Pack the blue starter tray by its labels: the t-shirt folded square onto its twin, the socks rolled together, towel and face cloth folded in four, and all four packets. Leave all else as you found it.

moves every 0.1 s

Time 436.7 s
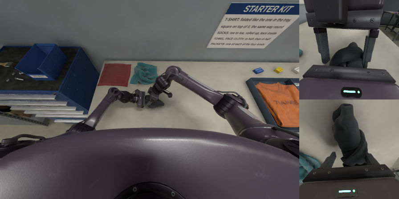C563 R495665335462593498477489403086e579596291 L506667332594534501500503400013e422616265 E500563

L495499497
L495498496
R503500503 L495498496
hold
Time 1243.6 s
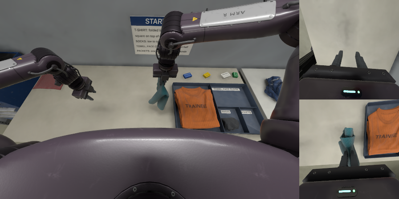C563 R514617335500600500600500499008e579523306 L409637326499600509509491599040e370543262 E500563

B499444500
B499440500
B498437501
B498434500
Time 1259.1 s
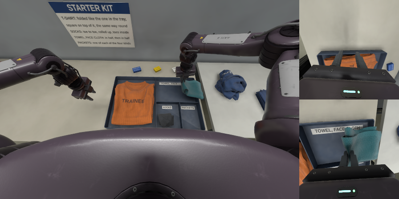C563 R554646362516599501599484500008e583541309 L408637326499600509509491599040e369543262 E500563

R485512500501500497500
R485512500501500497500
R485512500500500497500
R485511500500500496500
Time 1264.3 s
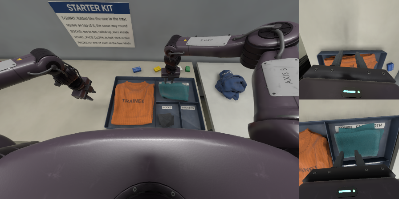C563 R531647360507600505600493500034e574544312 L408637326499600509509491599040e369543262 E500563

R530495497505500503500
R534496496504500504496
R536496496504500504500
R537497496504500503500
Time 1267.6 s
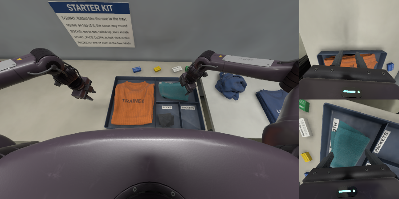C563 R557655353500598519531518407102e605553294 L408637326499600509509491599040e369543262 E500563

R501509498500516503505
R500509498501516503500
R501509498501516503503
R502508498500514502500
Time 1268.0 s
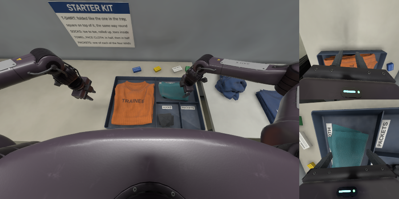C563 R557659353501598520506519402110e605556294 L408637326499600509509491599040e369543262 E500563

R501505498500510502500
R500502499
hold
R500500499500500500500
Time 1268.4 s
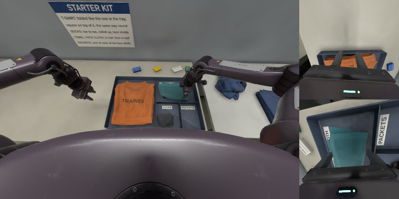C563 R557661353501598519497519402110e605558294 L408637326499600509509491599040e369543262 E500563

hold
hold
R501501498
R501503497e497499503
R501505496
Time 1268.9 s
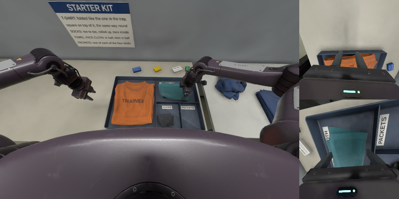C563 R557662352501598519497519402110e605558294 L408637326499600509509491599040e369543262 E500563

R500505497
R500505497
R500505498
R501505498
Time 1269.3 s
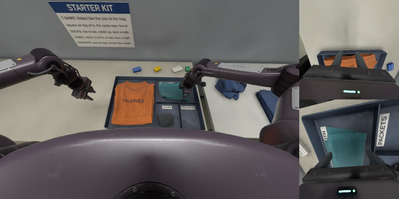C563 R557664352501598519497519402110e604558294 L408637326499600509509491599040e369543262 E500563

R501505498
R500505498
R500505499
R501504499
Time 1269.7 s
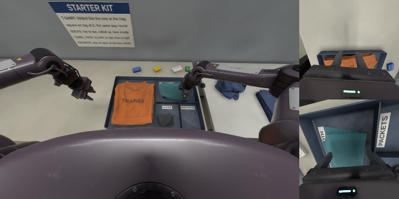C563 R557667351501598519497519402110e604560294 L408637326499600509509491599040e369543262 E500563

R501504499
R501505499
R500505499
R500505499
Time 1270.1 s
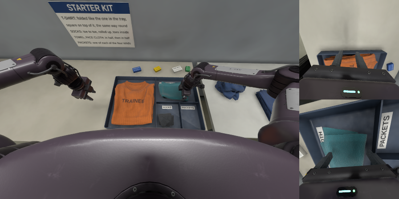C563 R557669351501598519497519402110e603561295 L408637326499600509509491599040e369543262 E500563

R501505500
R501505500
R500505500
R500505500
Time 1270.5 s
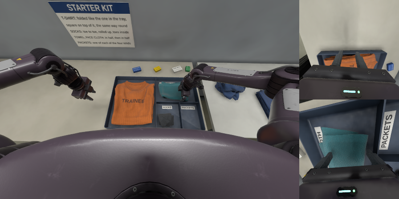C563 R557671352501598519497519402110e602562295 L408637326499600509509491599040e369543262 E500563

R500503501
R500502503
R499501505
R499500505
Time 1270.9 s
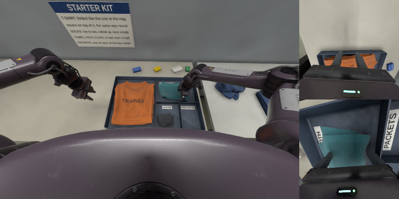C563 R557673353501598519497519402110e601563296 L408637326499600509509491599040e369543262 E500563

R500500505
R499500504
R499499504
R499499505
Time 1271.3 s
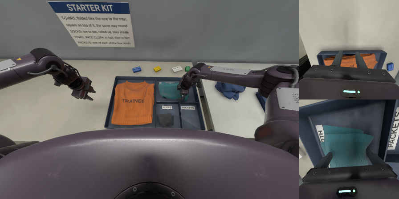C563 R556673356501598519497519402110e599563297 L408637326499600509509491599040e369543262 E500563

R499499505
R499499504
R500499504
R500499502
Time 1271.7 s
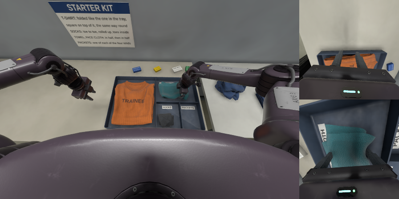C563 R556673358501598519497519402110e598564298 L408637326499600509509491599040e369543262 E500563

hold
hold
R501499499
hold
hold
R500500499
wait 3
R502496492
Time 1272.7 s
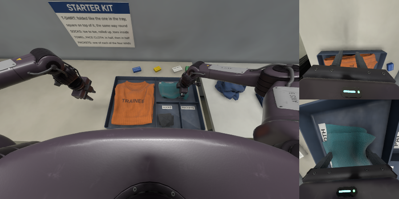C563 R555673359501598519497519402110e598564299 L408637326499600509509491599040e369543262 E500563

R503491486501500500493
R503481488e509490495
R504473494500500500477e507486497
R507475500498500500500e504487499
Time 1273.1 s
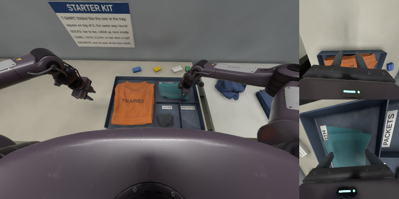C563 R557666355501598520497520402095e602559296 L408637326499600509509491599040e369543262 E500563

R510482504496500501468
R517489512495500501500
R522493518495500501466
R524497519494500500500
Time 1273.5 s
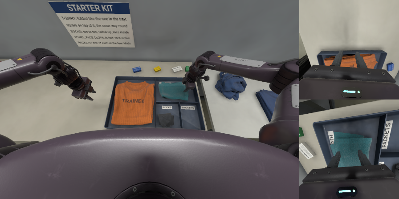C563 R563660360500599513497513401049e602557296 L408637326499600509509491599040e369543262 E500563

R524501518494500500467
R522506516495500500500
R521511513496500500482
R516513509497500499500
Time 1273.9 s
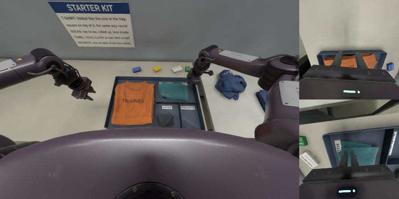C563 R573663367500600505497505400005e595558301 L408637326499600509509491599040e369543262 E500563

R512511506498500499500
R506505503
hold
hold
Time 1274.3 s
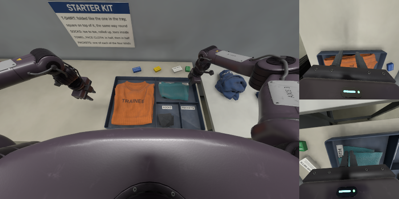C563 R576666369500600503497503400005e592561303 L408637326499600509509491599040e369543262 E500563

hold
hold
R500503499
R500507499
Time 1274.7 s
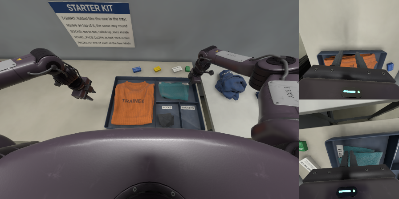C563 R576666369501600503497503400005e591561303 L408637326499600509509491599040e369543262 E500563

R501511499
R501514499
R500516498
R500515499500500500500
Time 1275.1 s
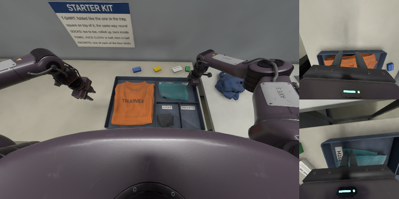C563 R576673370501600503497503400005e589565304 L408637326499600509509491599040e369543262 E500563

R501511499
R501507499
R500504499
hold
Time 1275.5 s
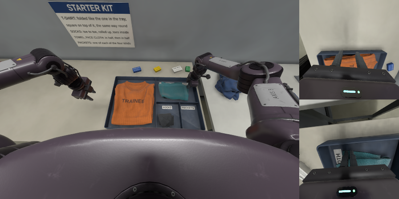C563 R576677370501600503497503400005e586567305 L408637326499600509509491599040e369543262 E500563

R500499498500500500497
hold
hold
R501499499500500500509
hold
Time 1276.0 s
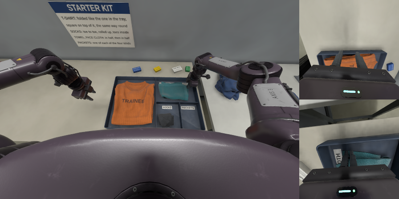C563 R576677370501600503497503400000e586567305 L408637326499600509509491599040e369543262 E500563

hold
hold
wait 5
R500500498
R500501498
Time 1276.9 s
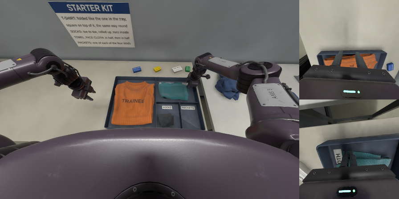C563 R576677370501600502497502400004e586567305 L408637326499600509509491599040e369543262 E500563

hold
R500501499
hold
R500501498
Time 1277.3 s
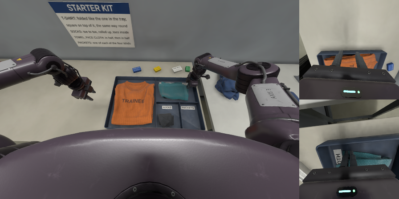C563 R576677370501600503497503400004e585568305 L408637326499600509509491599040e369543262 E500563

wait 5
R500500499
R500500501
R499500502
R499500502
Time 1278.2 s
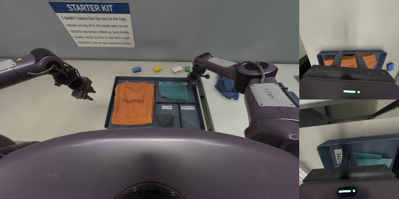C563 R576677371501600502497502400004e584568306 L408637326499600509509491599040e369543262 E500563

R499501501
R499501501
R499500501
R499500501
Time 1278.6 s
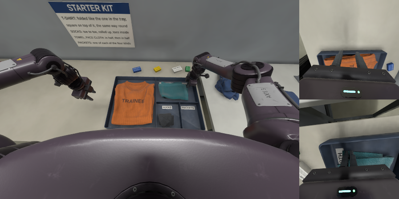C563 R576677372501600502497502400004e582569307 L408637326499600509509491599040e369543262 E500563

R499501502
R499501502
R499500501
R500501501
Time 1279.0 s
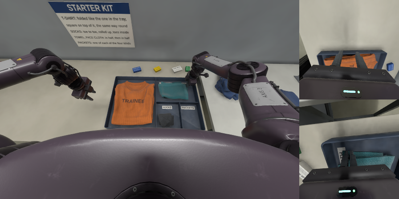C563 R575677374501600502497502400004e579569307 L408637326499600509509491599040e369543262 E500563

R500501501
R499500501
R499501501
R499501501
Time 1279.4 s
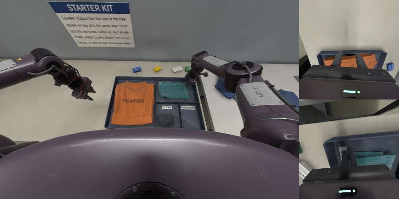C563 R575678375501600502497502400004e576570308 L408637326499600509509491599040e369543262 E500563

R500501501
R499501500
R499500500
R499500501
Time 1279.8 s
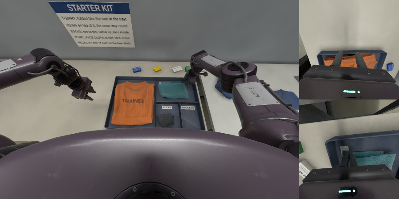C563 R574677377501600502497502400004e574571309 L408637326499600509509491599040e369543262 E500563

hold
hold
hold
R501493496
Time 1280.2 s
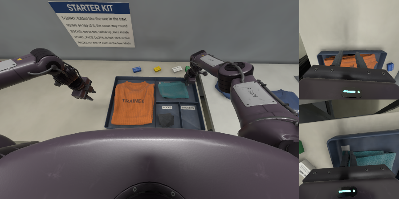C563 R574677377501600502497502400004e572572309 L408637326499600509509491599040e369543262 E500563

R501485496
R501477496
R500472495501499500508
R498471493501494500500
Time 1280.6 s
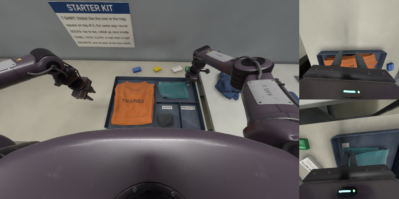C563 R574669376501600503497503400004e582564307 L408637326499600509509491599040e369543262 E500563

R496474493501488500516
R492477494500485500500
R490478494500484500509
R488479494501484500500
